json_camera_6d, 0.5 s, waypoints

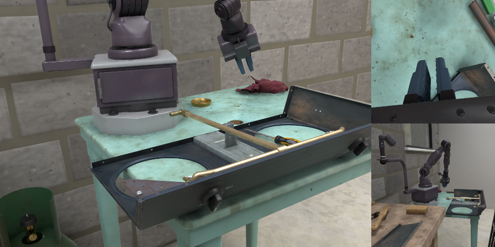R 161 -157 983, 34 67 66, 93 -32 -16, 12. Camera 307, -4 -95 -32
{"arm": {"position": [0.161, -0.157, 0.983], "rotation": [-0.104, -0.672, 0.733, 0.934, -0.319, -0.159], "gripper": 0.012}}

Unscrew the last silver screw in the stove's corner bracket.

{"arm": {"position": [0.180, -0.120, 0.825], "rotation": [0.301, -0.681, 0.668, 0.796, -0.207, -0.569], "gripper": 0.012}}
